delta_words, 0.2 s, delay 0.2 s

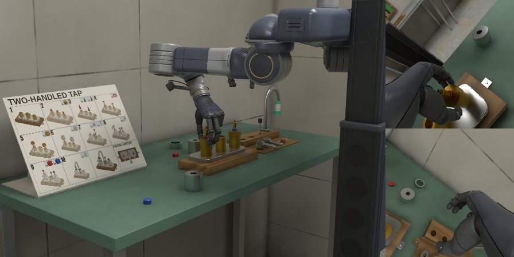R 179 234 1906, 0 100 0, -76 0 66, 68, tips 15 5 124, 24 88 126, 6 88 126, -10 40 66, -21 39 60. L 45 385 1679, 0 100 0, -52 0 86, 47, tips 16 -15 124, 24 -77 125, 6 -77 125, -10 -42 57, -22 -41 52. Base. Camera 487, 0 20 98, 100 0 0

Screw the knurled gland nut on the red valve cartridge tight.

R right 0 open 1t500500500i500500500m500500500r500500500l500500500 L right 0 ccw 2 close 1t499499500i500500500m501499500r500501506l501502504
